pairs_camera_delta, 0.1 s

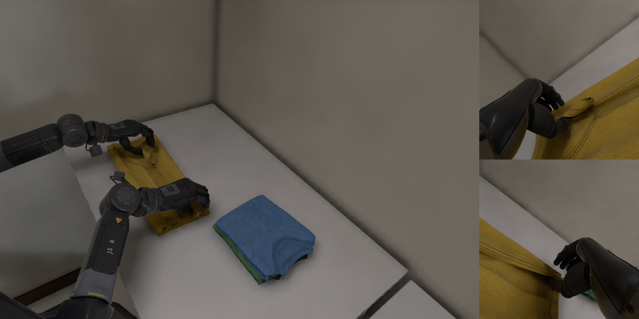R -125 119 850, 32 52 79, 75 -65 12, 25, tips 15 27 124, 21 67 126, 4 67 126, -12 67 122, -28 69 109. L -303 -38 1007, 33 52 79, -75 65 -12, 25, tips 15 -27 124, 21 -67 125, 4 -67 125, -12 -68 122, -28 -70 109. Base. Camera 682, 8 -77 -64

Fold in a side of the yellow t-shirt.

R: position x=+0 y=+0 z=-1 rotation rx=-0.7 ry=-0.9 rz=+1.0 grip=+4 thumb thumb_x=+0 thumb_y=-3 thumb_z=+0 index index_x=+0 index_y=+2 index_z=+0 middle middle_x=+0 middle_y=+2 middle_z=+0 ring ring_x=+0 ring_y=+2 ring_z=+0 little little_x=+0 little_y=+2 little_z=+0 | L: position x=-1 y=+1 z=-1 rotation rx=-0.7 ry=-0.9 rz=+1.0 grip=+3 thumb thumb_x=+0 thumb_y=+1 thumb_z=+0 index index_x=+0 index_y=-2 index_z=+0 middle middle_x=+0 middle_y=-2 middle_z=+0 ring ring_x=+0 ring_y=-2 ring_z=+0 little little_x=+0 little_y=-2 little_z=+0
